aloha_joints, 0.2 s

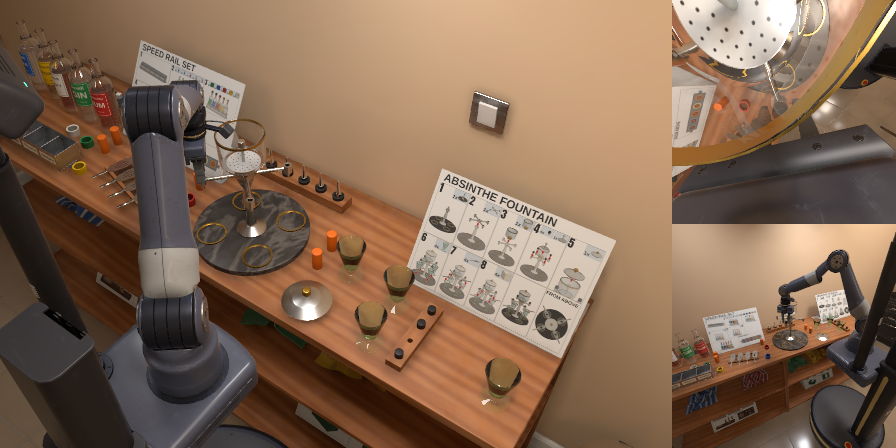R joints -39 38 76 0 66 -95, 446 315 234, 0 0 -100, -71 -70 -1, 33. Torso joints 539. Base. Camera -369 -670 1290, 58 41 -71, 58 -82 0
[-0.683, 0.661, 1.321, 0.002, 1.152, -1.666, 0.30, 0.539, 0.000, 0.000, 0.000]

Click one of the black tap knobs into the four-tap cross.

[-0.683, 0.661, 1.320, 0.001, 1.154, -1.665, 0.38, 0.539, 0.000, 0.000, 0.000]
